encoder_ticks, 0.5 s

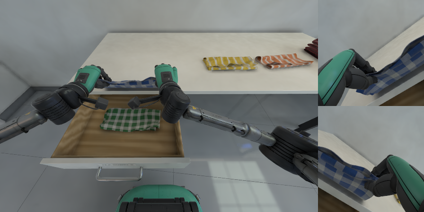R joints 64 31 -66 125 -15 -80 69, 569 -2 868, 65 7 -75, 75 9 66, 0, tips 16 38 125, 22 52 126, 2 52 126, -13 47 121, -27 49 109. L joints 32 73 -30 136 -3 -49 76, 567 216 864, 65 -6 -76, -75 7 -65, 0, tips 15 -37 126, 22 -51 126, 4 -53 126, -13 -47 122, -28 -49 110. Torso joints 128. Base. Head 0 35. Camera 209 0 1152, 62 0 -79, 0 -100 0
2774,2401,1291,3474,1877,1139,2828,0,16,38,125,22,52,126,2,52,126,-13,47,121,-27,49,109,2412,2877,1705,3601,2016,1490,2910,0,15,-37,126,22,-51,126,4,-53,126,-13,-47,122,-28,-49,110,128,0,0,2048,2047,2451

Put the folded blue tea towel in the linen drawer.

2791,2375,1297,3525,1931,1047,2798,0,19,74,106,19,30,116,5,40,120,-13,47,121,-27,50,109,2396,3011,1748,3672,2106,1477,2966,0,20,-77,105,18,-29,116,5,-41,120,-13,-47,122,-28,-49,110,127,0,0,2048,2047,2451
